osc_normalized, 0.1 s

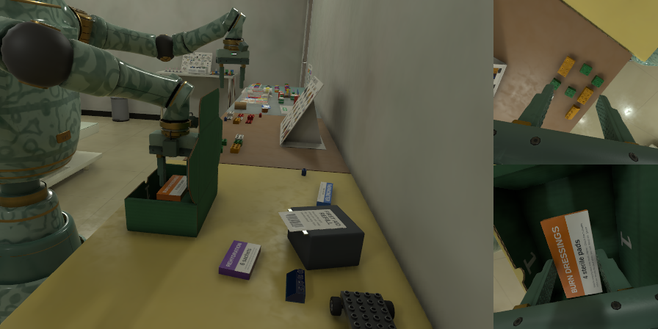R 486 -89 856, 0 -1 -100, 100 -1 0, 55. L 544 404 1038, 0 0 -100, -94 -33 0, 60. Base. Camera 717 -823 1176, -8 94 -33, 99 10 5

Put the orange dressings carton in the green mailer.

[0.001, 0.000, -0.092, 0.000, 0.000, 0.000, 0.05, 0.000, 0.000, 0.000, 0.000, 0.000, 0.000, -0.09, 0.000, 0.000, 0.000]
